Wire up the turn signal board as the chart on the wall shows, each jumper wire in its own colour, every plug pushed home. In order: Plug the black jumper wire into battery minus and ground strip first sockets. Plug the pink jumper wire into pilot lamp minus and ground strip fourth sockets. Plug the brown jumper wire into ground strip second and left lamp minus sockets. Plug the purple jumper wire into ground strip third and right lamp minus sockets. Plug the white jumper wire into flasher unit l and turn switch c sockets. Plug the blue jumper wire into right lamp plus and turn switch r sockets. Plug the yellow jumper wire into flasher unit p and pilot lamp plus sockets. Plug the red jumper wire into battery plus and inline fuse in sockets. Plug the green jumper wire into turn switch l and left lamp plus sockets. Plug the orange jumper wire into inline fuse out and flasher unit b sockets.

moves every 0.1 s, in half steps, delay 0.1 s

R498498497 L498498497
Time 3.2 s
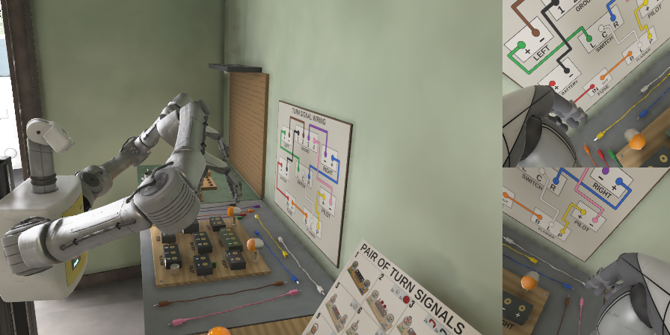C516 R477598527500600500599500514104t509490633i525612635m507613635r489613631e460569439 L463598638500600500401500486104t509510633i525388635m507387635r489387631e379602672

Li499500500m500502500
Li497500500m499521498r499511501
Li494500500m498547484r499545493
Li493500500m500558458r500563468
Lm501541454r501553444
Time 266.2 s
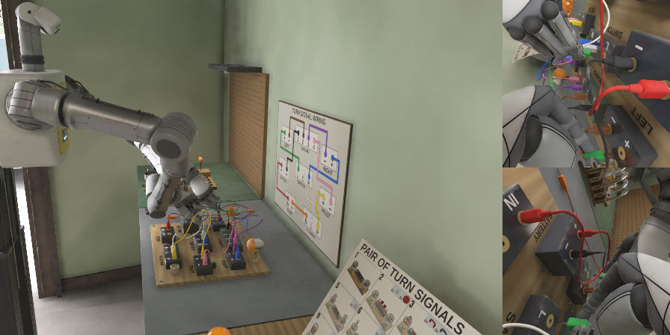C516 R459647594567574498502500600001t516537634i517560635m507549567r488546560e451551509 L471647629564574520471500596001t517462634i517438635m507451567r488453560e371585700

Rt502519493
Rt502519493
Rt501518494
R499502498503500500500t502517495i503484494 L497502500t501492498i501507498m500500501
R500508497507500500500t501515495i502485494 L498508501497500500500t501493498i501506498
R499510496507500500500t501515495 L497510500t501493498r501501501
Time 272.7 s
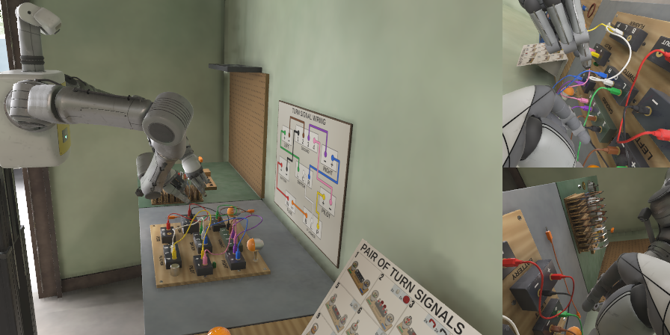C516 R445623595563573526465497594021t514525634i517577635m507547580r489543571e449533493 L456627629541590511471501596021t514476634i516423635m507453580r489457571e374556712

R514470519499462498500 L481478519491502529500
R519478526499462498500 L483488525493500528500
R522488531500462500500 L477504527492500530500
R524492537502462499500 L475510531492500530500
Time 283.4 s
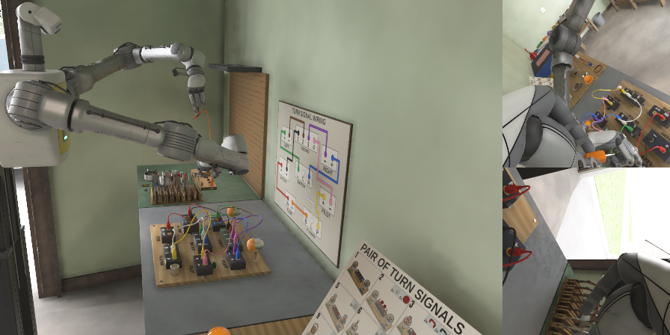C516 R462617640501571571400500501013t515530634i516571635m507547580r489543571e448560535 L449555653516599501491501600001t516462634i518439636m507451567r489453560e363504715

hold
hold
hold
hold
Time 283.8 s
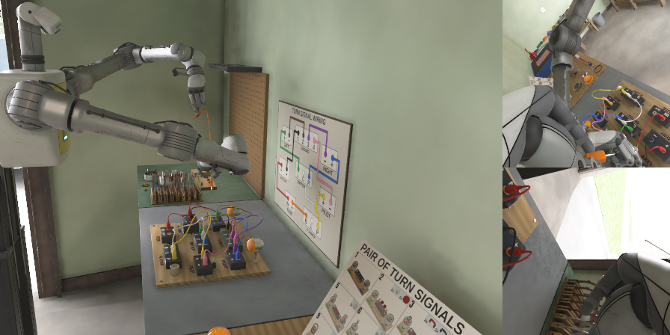C516 R462617640501571571400500501013t515530634i516571635m507547580r489543571e448560535 L449555653516599501491501600001t516462634i518439636m507451567r489453560e363504715

hold
hold
hold
hold
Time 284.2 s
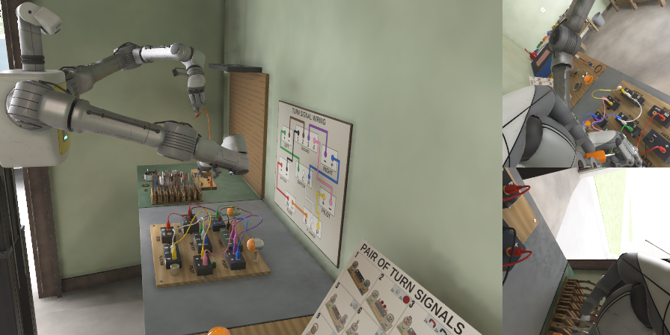C516 R462617640501571571400500501013t515530634i516571635m507547580r489543571e448560535 L449555653516599501491501600001t516462634i518439636m507451567r489453560e363504715

R495502504500506500500
R493510510500510500500
R491520522500514500500
R490526530501514502500
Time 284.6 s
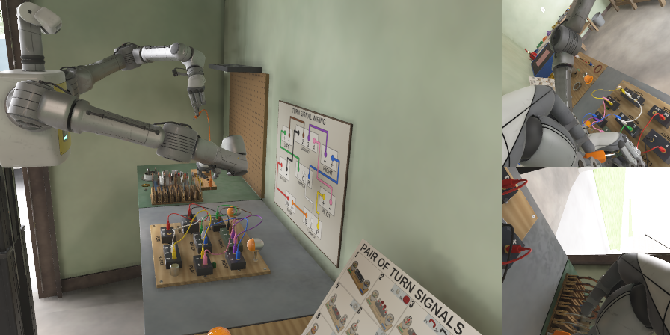C516 R462620643505571570400500507013t515530634i516571635m507547580r489543571e448562535 L449555652516599501491501600001t516462634i518439636m507451567r489453560e363504715

R494528532501510502500
R499526528
R501522522
R499518516t500502500i500498500 L498498497
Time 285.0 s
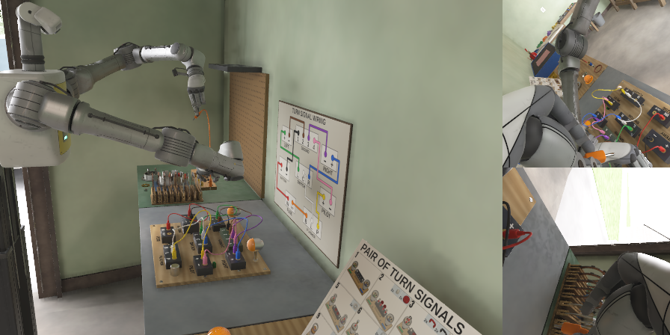C516 R462626650507571570401499511013t515530634i516571635m507547580r489543571e445566542 L449555653516599501491501600001t516462634i518439636m507451567r489453560e363504715

R497510510t501505500i500495500
R498506504
Rt501504500i501495500
Rt501504500i501495500
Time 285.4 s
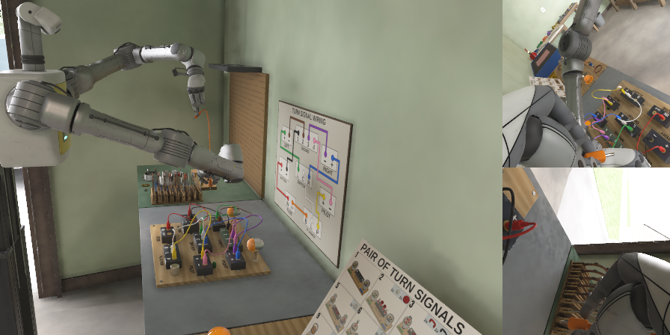C516 R462628652507571570401499511006t516535634i517566636m507547580r489543571e443568545 L449555653516599501491501600001t516462634i518439636m507451567r489453560e363504715

Ri500495500
Rt500504500i500495500
Rt500501500i500498500
Rt500508498i501492497m500500499r500500499
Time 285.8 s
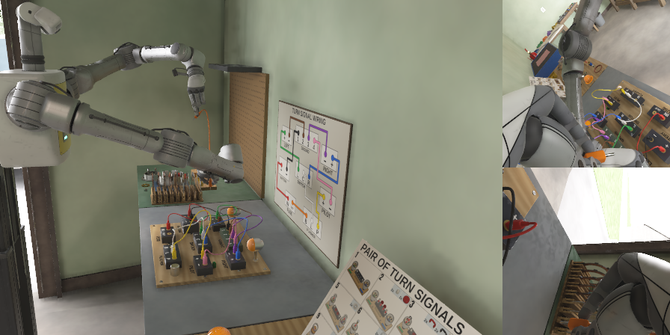C516 R462628652507571570401499512002t516537635i517563636m507547580r489543571e443568545 L449555653516599501491501600001t516462634i518439636m507451567r489453560e363504715

R496496495500502500500t501515495i503485494m500500496r500500497 L498498497502500499500
R495496486500504500500t502519493i504481492 L497506490e505498496
R490494473500508500500t501519493m500500497r500500497 L495516479502498496500
R486492453499512498500t501519493i502481492m500500497r500500497 L491530467501496492500
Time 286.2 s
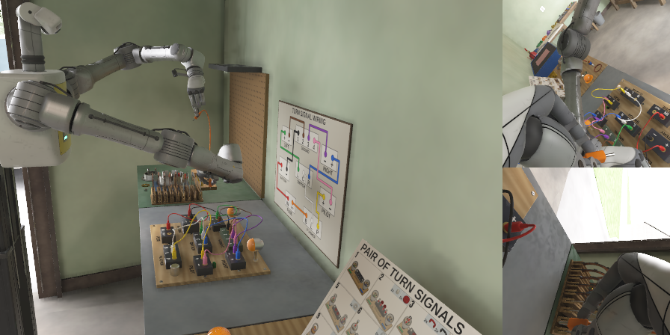C516 R461627650510571570401499515000t517539634i520561636m507547576r489543568e445567540 L449557651517598502490500600001t516462634i518439636m507451567r489453560e363504715

R481488437499516498500t502519493m500500497r500500497 L488544457502494489500
R474484417500522500500t502519493m500500497r500501497 L486562443502492486500t503489497i501511497r500500501
R471482402500528503500t502519493m500500497r500501497 L484574435504490482500t504487496i502513496e512512499
R469482394498530501500t502519493m500500497r500501497 L484582430503490480500t503485495i502515494e519516496
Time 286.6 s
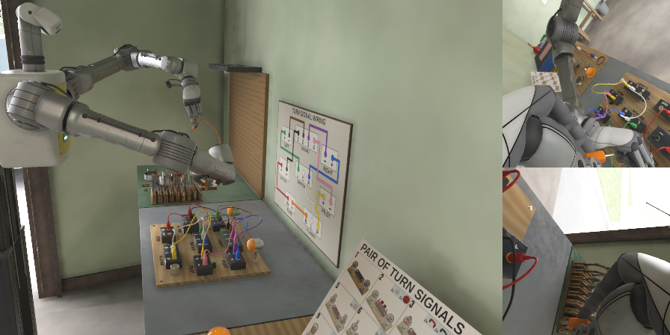C516 R457625634521572567405500530000t517539634i517561635m507548573r489544564e448564516 L447569641526596505484499599001t516462634i517439636m507451567r489453560e363506716

R469482394498530501500t502519493m500500497r500501497 L481582427502490479500t504483494i503517493e529534496
R468482395498530501500t502519493m500500497 L480586425503492480500t504481493i503519492e540566498
R468482395500530503500t502519493m500500497r500501498 L479586424503492480500t504479493i504520492e546604501
R468482395498530501500t502519493m500501498r500501499 L480588425502490479500
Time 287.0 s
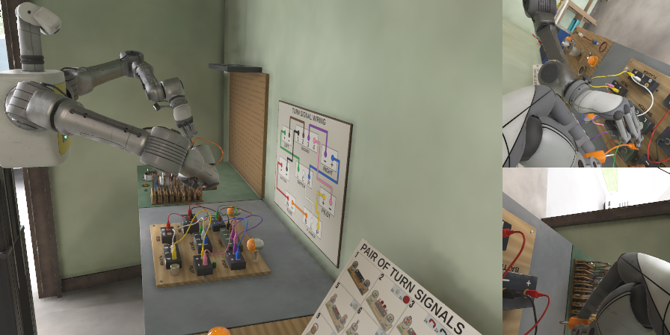C516 R451621612535572559414500551000t517539634i517561635m507548569r489545561e446555491 L444587627538592510478499597000t517462634i518439636m507451567r489453560e370518715

R468482395498528501500t502519493r500501499 L483586426503490478500
R469482396498528501500t502519493m500501499 L484586427505490479500t504481493i500522491
R469482396498530501500t502519493 L483586426505490479500
R469482396498530501500t501519493 L484584427505488479500
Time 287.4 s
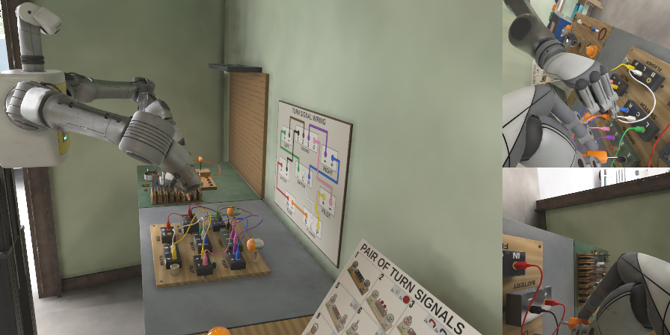C516 R446618589547573550427500569000t517539634i517561635m507549568r489546560e440542472 L441604612549586516471499596000t517461634i522439636m507451567r489453560e380548710

R469484396498530501500t501519493 L484584427506488478500
R470490405498528501500t501519493 L483582433506490481500t505480493i499522490
R474496417498526501500t501519493 L482580439505490484500t506480493e509614431
R478512437498520501500t501519493 L482574451505492486500t506480493e501592440
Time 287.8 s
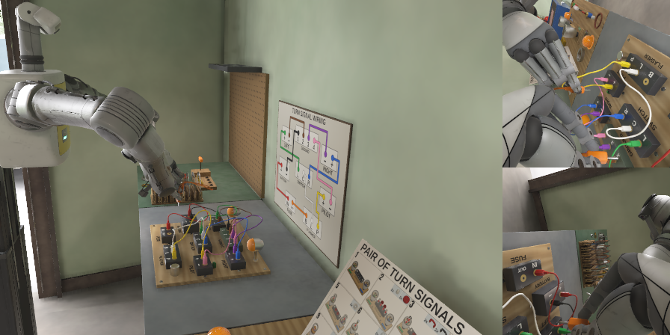C516 R440615569556573539443500582000t517539634i517561635m507549568r489546560e431530458 L439621599558578523463500593000t517461634i526441636m507451567r489453560e384576696

R481528454498516501500t501519493 L483566463505494489500t506483494i495519491
R485546476498510501500t501519493 L481558477502498493500t507485495i494517493
R490556493t501519493 L481550487t505491497i495510496r500500499
R494566505t501519493 L481546494500500497500t505490497i501509497
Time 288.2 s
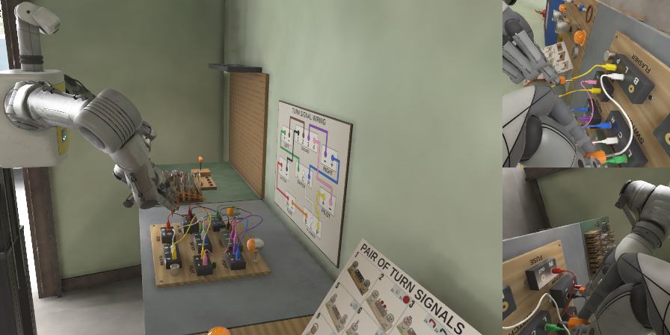C516 R437624562558574534450500587000t517539634i517561635m507549568r489546560e428536455 L435633593561575526461500592000t516462634i517439636m507451567r489453560e381589689

R493570508t501519493e511562519 L480542497t505490497
R493570508t501519493 L479540495t505490497
R493566508t501519493 L480538497t505490497
R493556508t501519493 L483532497t505490497e488514494
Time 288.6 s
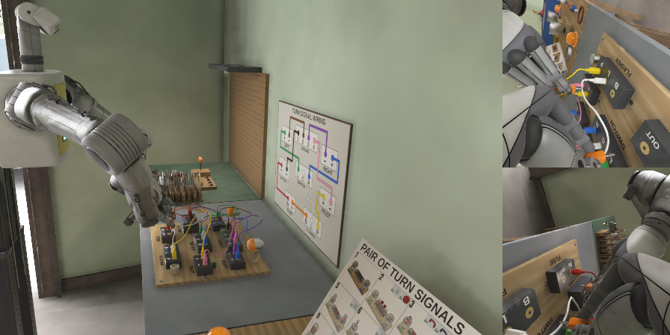C516 R437639563558574534450500587000t517539634i517561635m507549568r489546560e430549458 L432642591562574526461500592001t516462634i517439636m507451567r489453560e376596687

R493546508t501519493 L486526498t505490497
R495532506t501519493 L489518498t505490497
R495520504t502519493i504480492 L492514499t505490497
R497508502t502519493 Lt505490497
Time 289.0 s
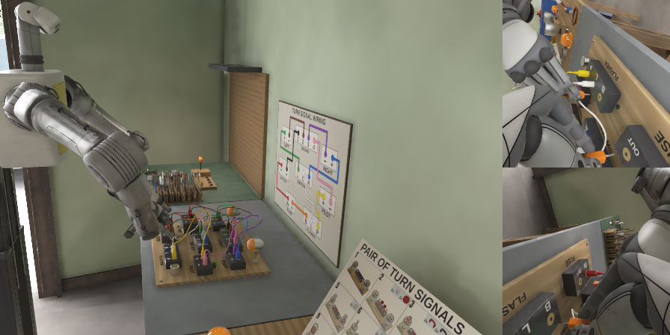C516 R436647564558574534450500587000t517539634i518561635m507549568r489546560e429556459 L430647591562574526461500592001t516462634i517439636m507451567r489453560e374598686

Rt502519493 Lt505490497
Rt502519493 Lt505490497
Rt502519493 Lt505490497
Rt502519493 L497498502t505490497
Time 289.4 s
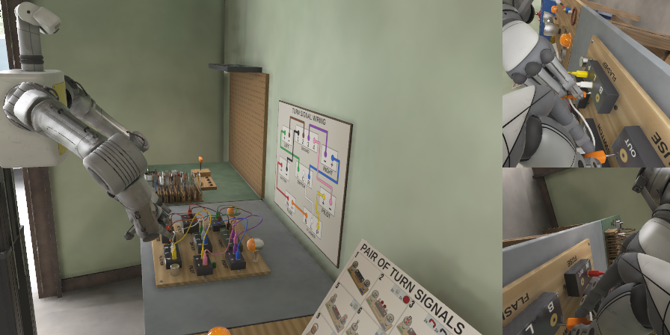C516 R436647564558574534450500587000t517539634i522561636m507549568r489546560e429556459 L430647591562574526461500592001t516462634i517439636m507451567r489453560e374598686

Rt502519493 Lt505490497
R497498502t502519493 L497498502t505490497
R496498505t502519493 L496498505t505490497
Rt502519493 Lt505490497
R498498504t502519493 Lt505490497
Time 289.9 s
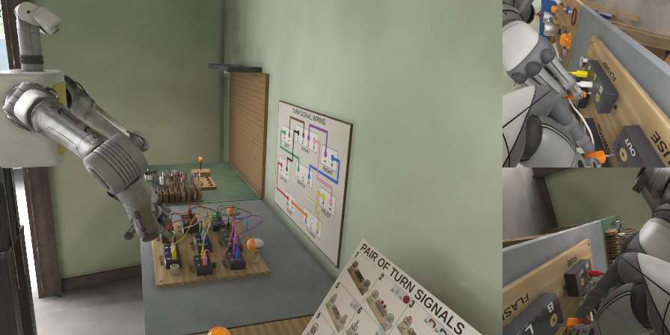C516 R436647565558574534450500586000t517539634i522561636m507549568r489546560e429556460 L430647591562574526461500592001t516462634i517439636m507451567r489453560e373598686

Rt502519493 Lt505490497
Rt502519493 Lt505490497
Rt502518494i499482492 Lt505490497
Rt501516494i498483493 Lt505490497
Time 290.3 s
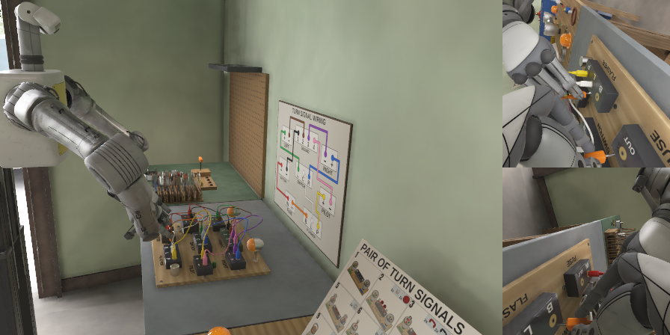C516 R436647565558574534450500587000t517539634i521561636m507549568r489546560e429556460 L430647592562574526461500592001t516462634i517439636m507451567r489453560e373598686

Rt501515495i499484494 Lt505490497
Rt501514495i501485494 Lt505490497
Rt501514495 Lt505490497
Rt500513496 Lt505491497
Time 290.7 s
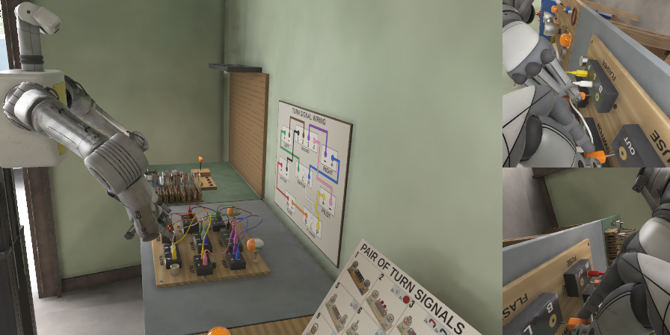C516 R436647565558574534450500587000t517538634i517561635m507549567r489546560e429556460 L430647592562574526461500592001t516462634i517439636m507451567r489453560e373598686

Rt500513496i503486495 Lt505491497
Rt500513496 Lt505490497
Rt499513496 Lt505490498
Rt499513496i501487495 Lt505490498
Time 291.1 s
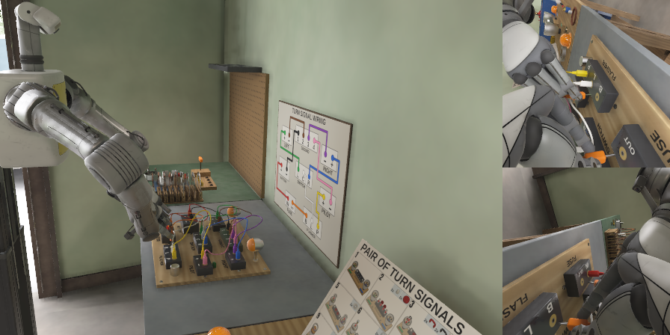C516 R436647565558574534450500587001t516538634i519561636m507549567r489546560e429556460 L430647592562574526461500592001t516462634i517439636m507451567r489453560e373598686

Rt499513496 Lt505490497
R495498506504500502500t498513496 L497502502497500500500t504491498r500500501
R498504507509500506500t498513496e467542475 L496508505494500499500t504492498i501509497m500500501
R497508510510500507500t498513496e434578457 L496510505493500498500t503493498
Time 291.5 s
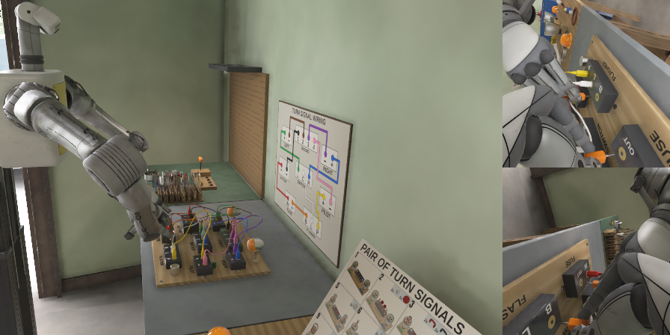C516 R436648566556574536450496586001t516538634i517561635m507549567r489546560e427560458 L430648592562574525461502592001t516462635i517439636m507451568r489453560e372599687

R500510503508500504500t498513496e399608447 L497508502t503493498i501508497m500500502r500501501
R501508494t497513496e404596457 L496508501496500498500t503493498r500501502
R501510492502502499500t497513496e439560478 L497510500t503492498i501507498m500501502
R500506500t497513496e475528496 L498510501t503493498
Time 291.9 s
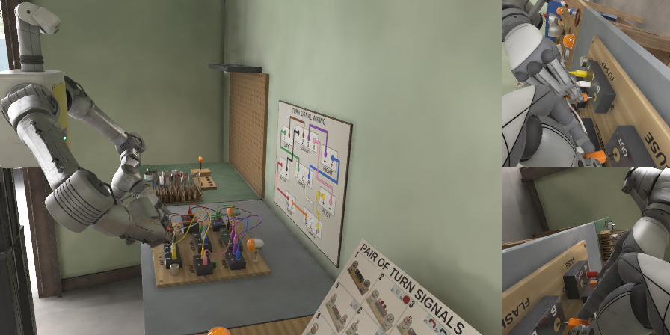C516 R436650565555574539450492586001t516538634i517561635m507549567r489546560e410577449 L429650592563574523461505592001t516463635i517439636m507452570r489454562e370600688

R499502506t496513495e492512503 Lt503493498
R498500504t496513495 L497502502t503493498
R496500501t496513495 L493502500t503493498r500500501
R496502501t495513496 L492504499t503493498m500500501
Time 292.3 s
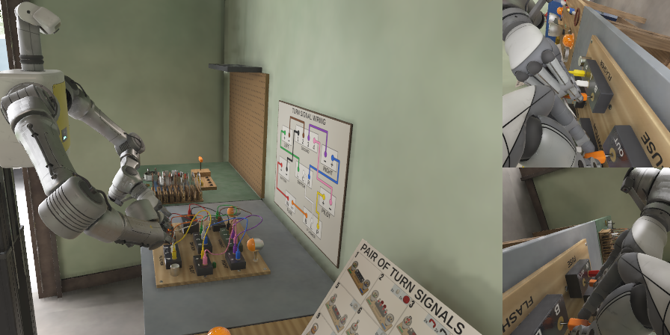C516 R436651565555574539450492586001t516538634i517561635m507549567r489546560e408578449 L429651592563574522461505592001t516462634i517439636m507452570r489454563e369600688

R496502501t495513496 L492504499t503492498i501509497
Rt495513496 L494504499t503491498i502510497m500499499r500500499
R498502501t495513496 Lt503490497i502512496m500499498r500499498
Rt495513496 Lt503488497i502513496
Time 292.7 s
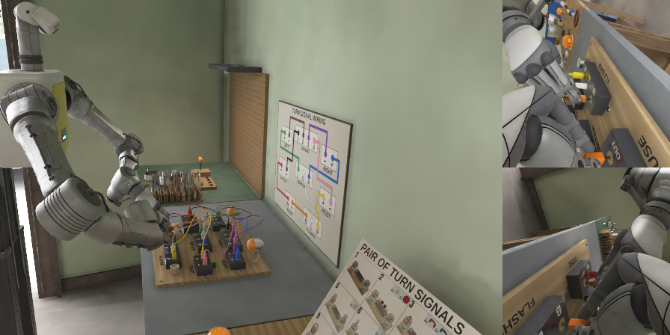C516 R436651565555574539450492586001t516538634i517561635m507549567r489546560e407579449 L428651591563574522461505592001t516462634i517439636m507452570r489454562e368601687

Rt495513496 Lt503487496i502514495m500500498r500499498
Rt495513496 Lt503486496
R497502502t497522491i504478490m500499501r500500501 L500502503t504477491i504523489m499500500r500501500
R497504502t498532486i506469484 L500504503t506467485i507532483
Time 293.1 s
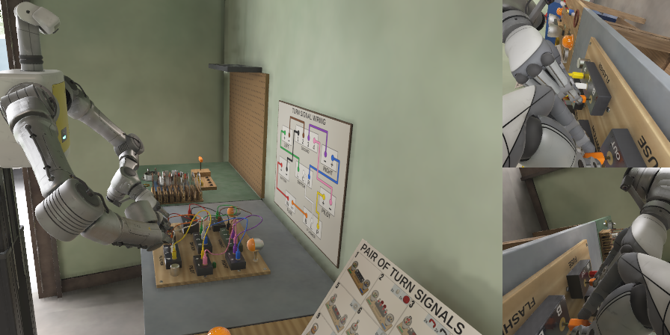C516 R436651565555574539450492586001t516538634i518560635m507549568r489546560e407579449 L428651591563574522461505592000t516462634i518440636m507451568r489453560e368601687

R498506501t499533485i506468483m500500501 L500508503t506466484i506533482
R498510501t498532486 L498510504t506467485m500500499r500499500
R500512503t498532486m500501499 L501512504t506467485
R500514503t498532485r500500499 L501514504t506467485r500499499
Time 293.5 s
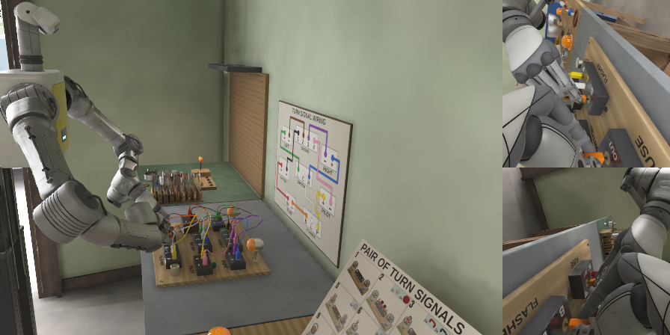C516 R436653565555574539450492586000t517538634i518560635m507549568r489546561e406581449 L428653591563574522461505592000t517461634i518440636m506451568r489453561e368602687

R501516502t497532485 L502518503
R502520503t497532485 L504520505
R502522503t497531486 L505522506
R502520503t496531486i506467482 L504520505
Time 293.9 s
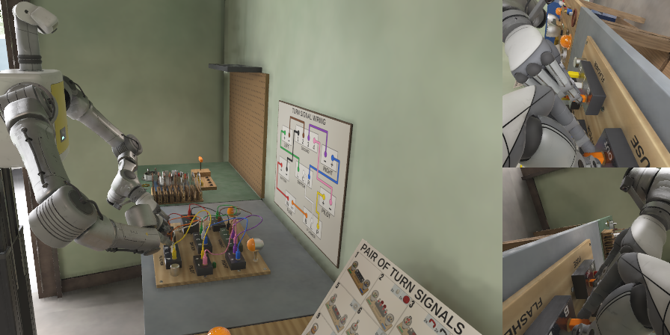C516 R436654565556573539450492586000t517539633i518560635m507549567r489546560e404584450 L429654591564574522461506592000t517462634i517440635m507451568r489453560e367602687

Rt504532486i506469484 Lt504466485
Rt504532486 L504518505t504466485
R502516503t504532486 Lt504466485
Rt504532486 Lt504466484
Rt504531487i506470485 Lt504468485i506531484
R502510503t501515495i502485494 L504512505t502484495i503516494
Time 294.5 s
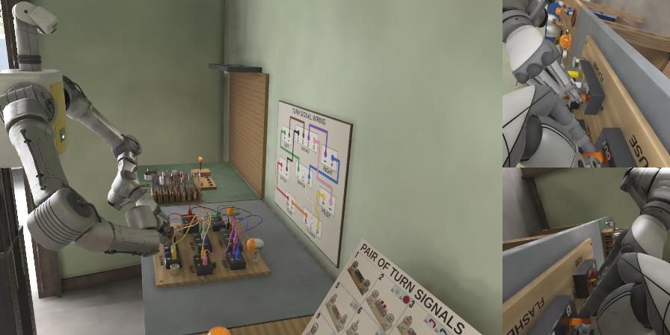C516 R436655565556573539450492586000t517539634i518560635m507549567r489546560e403585450 L429655591564574522461506592000t517462634i517440635m507451568r489453560e367603687

R501504502t500500499i501500500 L504506505t500500501i500501500
R502502503t500499500i500501500 L504504505t500501500i500499500
R502500503 L502502503
R496492501t500499500i500500499 L494492502t500500499i500500499e508492501
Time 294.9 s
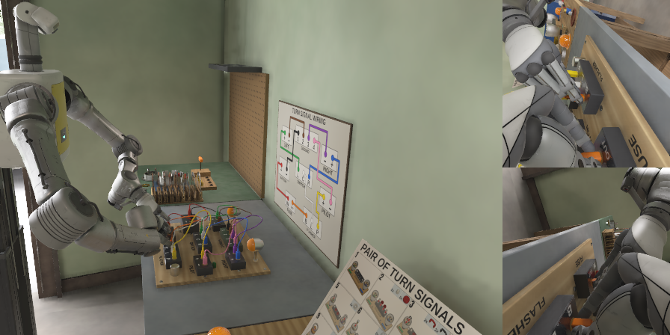C516 R437655565555574539450492586002t516537633i517562636m507549567r489546560e404584450 L429655592563575522461505592003t516464635i517438636m507451568r489453560e367603687

R488482494500500500500t500498500 L484482499t500501499i500499499e508492501
R479470488t499494500i499505500m500500501r500499501 L475470493t499505499i499495499m500500501r500501501
R470458482t499491500i499510500m500499505r500498505 L467460489t499507500i499491499m500502504r500502505
R467450482t498490500i499513500m500498508r500499507 L463454487t499509500i499488500m500503505r500503507
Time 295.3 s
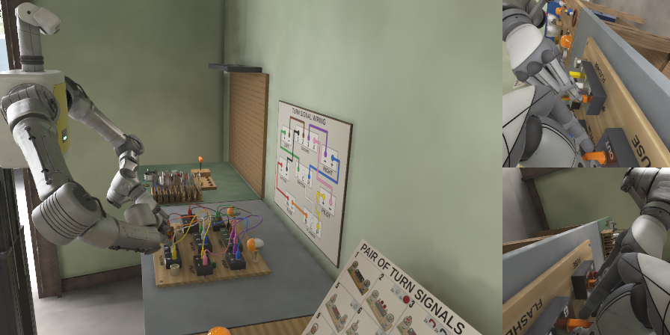C516 R434651564555574539451492587008t516533634i517566635m507549568r489546561e408576447 L426651591563575522461505592007t516466634i517435635m507452568r489454561e368602687

R464450482m500497506r500500507e498454477 L462452488t498508500i499490500m500500506r500503507
R469458485i500504500m500499506r500499506 L467458489t499505500m500500504r500501506
R478470487m500500505 L474468492i500498500m500500503
R484480495r500499503 L484482495m500500502
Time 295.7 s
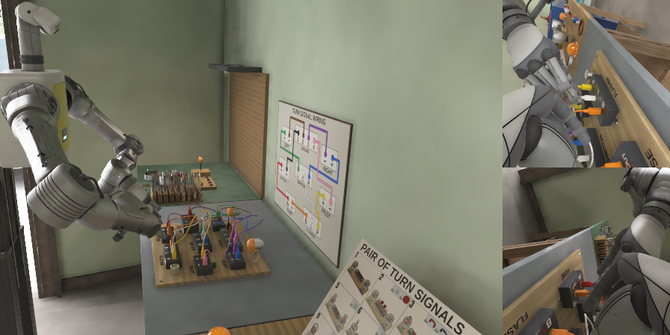C516 R428642559555574539450492586020t514525634i516577635m507546577r489544569e405569442 L419642588563574522461505592021t514475634i516423635m507453575r489457569e368602686

L493492500m500500502r500500501
Lm500500502
Lm500500502
Lm500500502
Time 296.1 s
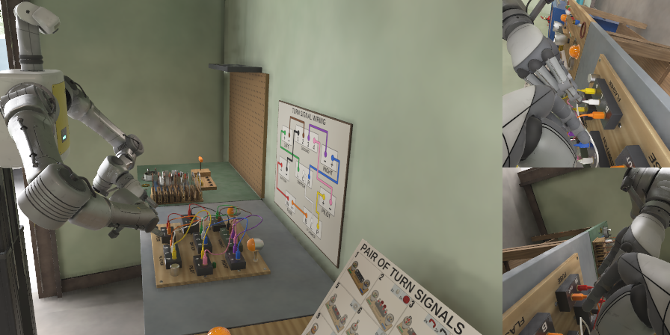C516 R427641559555574539450492586021t514525634i517577635m507547579r489544571e404569442 L418641588563575522461505592021t514475634i516423635m507454577r489457571e368602686

Lm500500502
Rm500500501 L497498500m500499502
L498500497
R497498502
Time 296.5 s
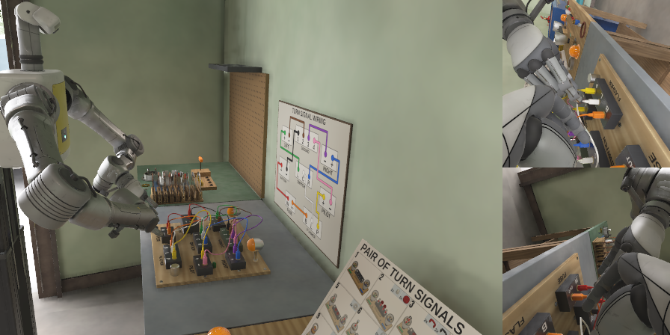C516 R427641559555574539450492586021t514525634i517577635m507547580r489544571e404569442 L418640588563574522461505592021t514475634i516423635m507453579r489457571e368602686

hold
hold
R494486499497500502500 L498486504500500503500
R495474496495500506500 L499472508498500507500e521478512
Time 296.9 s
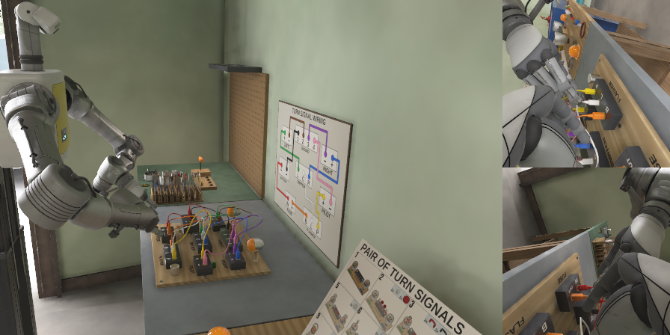C516 R427641559555574539450492586021t514525634i517577635m507547580r489544571e403569441 L418641588563575522461505592021t514475634i516423635m507453580r489457571e369602686

R496456488493498510500e515454494 L501452514495500514500e528460521
R496442481492498516500t500497500i500503500e520432490 L503438520491500519500e531446532
R496424468488498521500t499493500i500507500 L506422532489502525500
R493418460486498525500t499490500i500510500 L509416543487502529500t500503500i500497500
